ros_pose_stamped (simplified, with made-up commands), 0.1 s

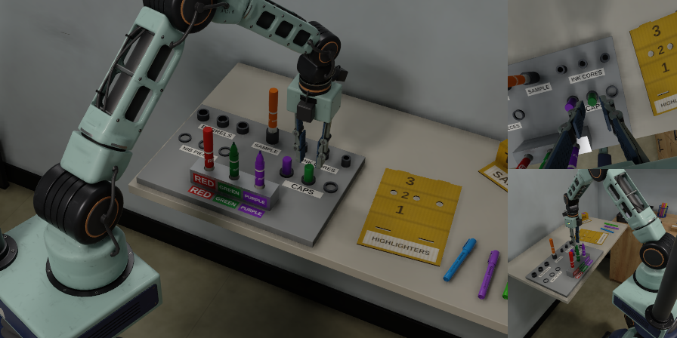R 575 -19 94, 1 0 -100, 32 -95 0, 32. Base. Camera -453 -878 1270, 52 52 -67, 71 -70 0
pose: {position: {x: 0.5750, y: -0.0188, z: 0.0939}, orientation: {x: -0.987, y: -0.163, z: -0.005, w: 0.000}}
gripper: {position: 0.0324}
base: {forward: 0.0000, left: 0.0000, turn_left: 0.000}

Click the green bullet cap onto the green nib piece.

pose: {position: {x: 0.5744, y: -0.0179, z: 0.0909}, orientation: {x: -0.987, y: -0.163, z: -0.006, w: 0.000}}
base: {forward: 0.0000, left: 0.0001, turn_left: 0.000}
